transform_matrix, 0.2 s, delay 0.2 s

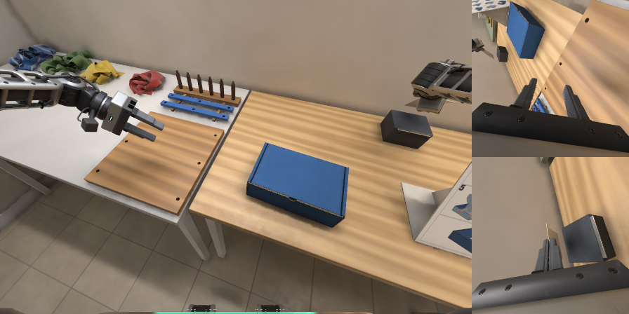R 615 -623 193, 38 -76 -53, -60 23 -77, 0. L 509 232 157, -1 -77 -64, 1 64 -77, 50. Base. Head 0 52. Camera 115 0 542, 62 0 -79, 0 -100 0
right matrix: -0.701 -0.602 0.383 0.615 -0.611 0.228 -0.758 -0.623 0.369 -0.765 -0.527 0.193; gripper: 0.000
left matrix: -1.000 0.011 -0.007 0.509 0.012 0.642 -0.767 0.232 -0.004 -0.767 -0.642 0.157; gripper: 0.050
base: 0.000 0.000 0.000
head: 0.000 0.905

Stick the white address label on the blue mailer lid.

right matrix: -0.701 -0.602 0.383 0.613 -0.611 0.228 -0.758 -0.617 0.369 -0.765 -0.527 0.193
